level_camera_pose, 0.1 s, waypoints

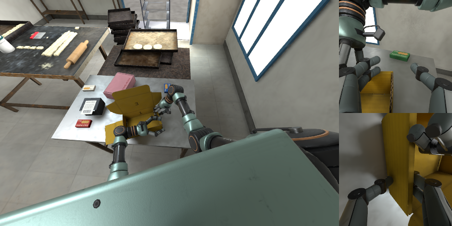R -81 700 406, -50 85 -17, -81 -53 -26, 11, tips 0 -13 142, 12 16 146, -12 16 146. L -55 648 299, 94 15 32, 31 4 -95, 59, tips 0 39 146, 12 -37 147, -12 -38 147. Base. Camera 736, 0 86 51, 100 0 0
R480675352450585483419447474011t500500500i500500500m500500500 L486662325594515532531504405059t500500500i500500500m500500500 B500500500

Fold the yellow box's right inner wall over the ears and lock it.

R480675352449584483420446474014t500497502i500498500m500498500 L486662325594517530531500405062m500492501 B501501500
